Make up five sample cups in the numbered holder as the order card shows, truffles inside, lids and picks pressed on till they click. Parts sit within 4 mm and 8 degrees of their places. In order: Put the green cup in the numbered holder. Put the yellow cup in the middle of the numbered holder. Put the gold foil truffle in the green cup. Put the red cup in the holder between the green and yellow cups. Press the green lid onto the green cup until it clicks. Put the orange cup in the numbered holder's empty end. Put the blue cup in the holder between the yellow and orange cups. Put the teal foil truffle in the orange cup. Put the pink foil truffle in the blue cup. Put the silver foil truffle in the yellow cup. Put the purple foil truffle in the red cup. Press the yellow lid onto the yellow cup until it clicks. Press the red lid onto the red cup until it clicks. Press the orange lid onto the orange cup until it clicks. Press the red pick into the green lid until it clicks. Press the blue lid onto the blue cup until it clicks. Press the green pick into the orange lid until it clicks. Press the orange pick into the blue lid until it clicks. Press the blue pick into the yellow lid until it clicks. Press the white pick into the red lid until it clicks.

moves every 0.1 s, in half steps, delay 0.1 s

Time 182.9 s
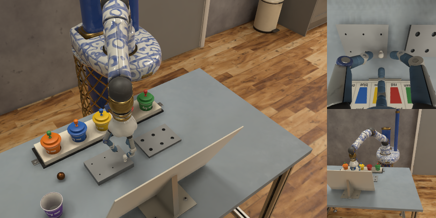C541 R474717440500600501599500512045t500470646i527515647m474515647e465623514

hold
hold
R498518498t500503500i497498500m504498500
R498534498t500508500i492496500m508495500
R498538500t500512500i489494499m511494499
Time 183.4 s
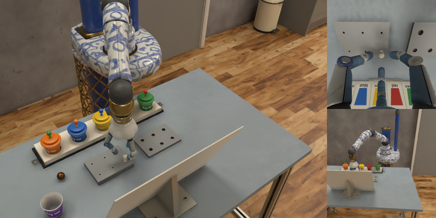C541 R474720439500600500599500512042t500471646i525514647m475514647e465625513

R500530500t500512500i489494499m512493499
R500522502t500512500i489494500m510495500
R500514500t500507497i491495496m510495496
R500506500t500501500i499500500m501499500
Rt500505498i494496497m506496497
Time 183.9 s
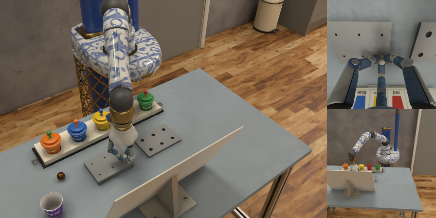C541 R474726439500600500599500512012t500486646i512507646m489507646e465628511

Rt500513494i484491491m516491491
Rt500523487i472484480m528484480
Rt500526483i468482474m531482473
Rt500524485i470483476m529483476
R500498500t500521487i473484479m527485479
R500490500t500520488i474485481m526486481
